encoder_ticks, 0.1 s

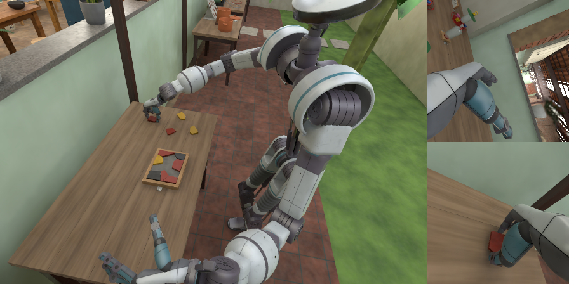R joints 39 59 -51 96 25 -63 75, 663 -461 20, 1 1 -100, 85 -53 0, 35, tips 21 19 153, 21 95 154, 9 54 88. L joints 12 15 40 111 76 -62 57, 607 476 347, 59 -80 13, -80 -54 26, 119, tips 21 13 152, 30 -130 154, 6 -130 154. Torso joints 561. Base. Camera 474 748 949, -14 -72 -68, -99 11 9
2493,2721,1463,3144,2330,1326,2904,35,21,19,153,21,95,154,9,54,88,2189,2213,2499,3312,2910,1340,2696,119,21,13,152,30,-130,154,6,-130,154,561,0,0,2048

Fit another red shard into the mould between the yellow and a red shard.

2502,2737,1465,3173,2353,1331,2867,21,22,27,152,22,86,153,9,54,84,2189,2213,2500,3312,2911,1340,2696,119,21,13,152,30,-130,154,6,-130,154,561,0,0,2048
